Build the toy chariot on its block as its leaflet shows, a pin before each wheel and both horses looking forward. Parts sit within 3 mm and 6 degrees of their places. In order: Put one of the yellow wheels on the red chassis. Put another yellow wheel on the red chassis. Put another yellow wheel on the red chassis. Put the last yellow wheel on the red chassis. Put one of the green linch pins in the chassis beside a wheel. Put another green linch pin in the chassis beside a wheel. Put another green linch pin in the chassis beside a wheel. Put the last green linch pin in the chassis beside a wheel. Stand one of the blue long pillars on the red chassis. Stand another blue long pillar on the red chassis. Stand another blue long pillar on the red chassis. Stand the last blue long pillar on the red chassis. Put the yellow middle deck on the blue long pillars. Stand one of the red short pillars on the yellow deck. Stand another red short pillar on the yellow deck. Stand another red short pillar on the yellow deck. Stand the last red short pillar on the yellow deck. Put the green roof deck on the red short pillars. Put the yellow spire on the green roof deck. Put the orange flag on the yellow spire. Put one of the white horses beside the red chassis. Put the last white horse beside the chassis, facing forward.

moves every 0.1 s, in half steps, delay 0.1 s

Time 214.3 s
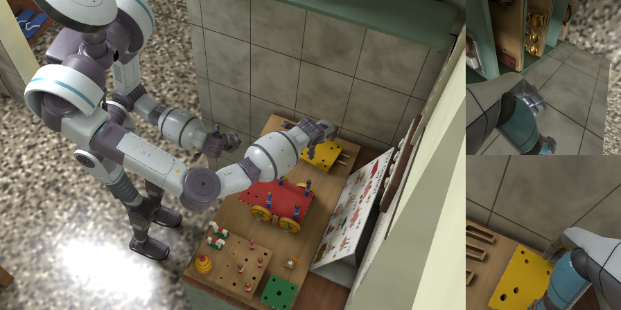C557 R569915531507600497558499581100t521498654i529619655m506618655e463843443 L473967583482534592430430512056t522481653i530404655m506404654e375920600

R502520504500492500500t500490499i500507500m500511500
R502508501t500490498i500510498m500511499
Rt501490496i500510496m500511497
Rt500488494i500512494m500511495
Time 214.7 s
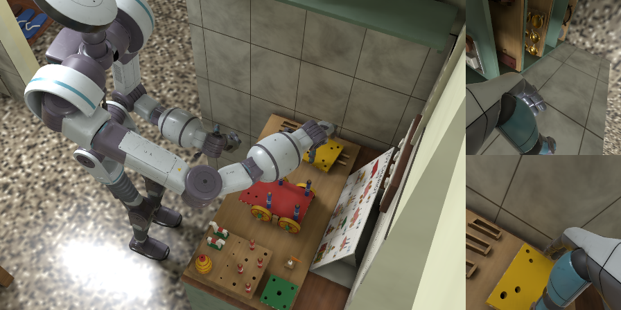C557 R570917531507600497555499583119t521487652i530629654m506631654e463845445 L473967583482534592430430512056t522481653i530404655m506404654e375920600

Rt500488493i500511493m500511493
Rt497490494i500510493m500509494
Rt496495496
Rt499498498
